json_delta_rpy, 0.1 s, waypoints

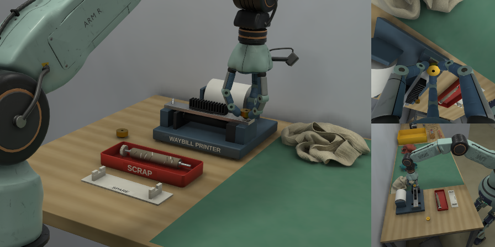R 543 -298 98, -2 0 -100, -96 28 2, 21, tips 0 -18 146, 16 10 146, -17 9 147. Base. Camera -737 -372 519, 93 15 -34, 17 -98 4

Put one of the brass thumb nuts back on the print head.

{"arm": {"position": {"x": 0.0, "y": -0.1, "z": -1.0}, "rotation": {"roll": 0.0, "pitch": 0.1, "yaw": 0.0}, "grip": 0.05, "thumb": {"thumb_x": 0.0, "thumb_y": 3.0, "thumb_z": -1.0}, "index": {"index_x": -3.0, "index_y": -2.0, "index_z": -1.0}, "middle": {"middle_x": 4.0, "middle_y": -2.0, "middle_z": -2.0}}, "base": {"forward": -0.2, "left": 0.0, "turn_left": 0.0}}
